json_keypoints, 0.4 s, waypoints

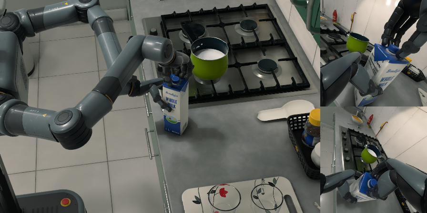R 637 -94 234, 0 -1 -100, 70 71 -1, 38, tips 16 20 124, 26 74 125, 6 74 125, -15 74 121. L 636 -92 127, 66 -56 -50, -64 -77 0, 62, tips 15 -7 124, 27 -85 125, 6 -85 125, -16 -84 121. Camera 426 -1386 1379, 9 71 -70, 99 -15 -3
{"right": {"points": [637.0, -92.6, 354.2, 616.7, -114.8, 234.5, 657.2, -73.6, 233.9], "thumb": [16.5, 19.6, 123.9], "index": [26.0, 73.7, 124.6], "middle": [5.6, 74.0, 124.9], "ring": [-15.0, 74.3, 121.3]}, "left": {"points": [556.0, -24.5, 186.3, 609.4, -122.8, 126.5, 662.0, -60.3, 126.5], "thumb": [15.3, -6.8, 123.6], "index": [27.1, -85.1, 124.5], "middle": [5.6, -85.0, 124.6], "ring": [-15.9, -84.2, 120.8]}}

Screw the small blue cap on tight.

{"right": {"points": [637.4, -93.4, 352.1, 621.2, -118.5, 232.3, 652.5, -69.6, 231.9], "thumb": [16.5, 19.3, 123.9], "index": [25.8, 73.5, 124.5], "middle": [5.6, 74.1, 124.8], "ring": [-14.7, 74.3, 121.2]}, "left": {"points": [556.5, -24.3, 183.7, 614.3, -116.6, 123.3, 657.5, -65.4, 123.4], "thumb": [15.7, -36.7, 119.6], "index": [26.1, -67.1, 122.7], "middle": [5.6, -75.4, 123.4], "ring": [-15.8, -79.8, 121.1]}}
